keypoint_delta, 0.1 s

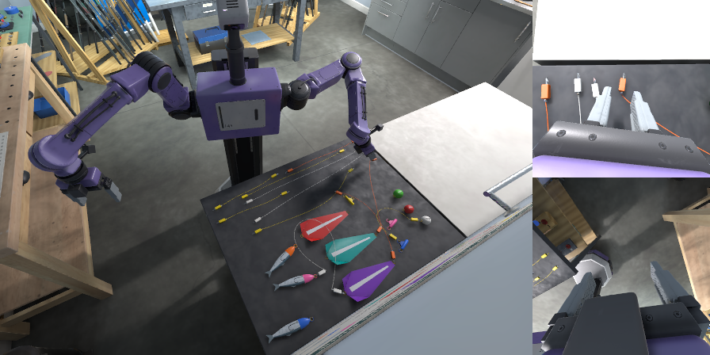R -510 661 400, 0 100 0, -99 0 -14, 94. L 500 882 785, 57 81 15, 27 0 -96, 34. Base. Camera 934, 0 81 59, 100 -1 0

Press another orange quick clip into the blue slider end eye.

R500500500 L516507502497500513503499492 B500500500
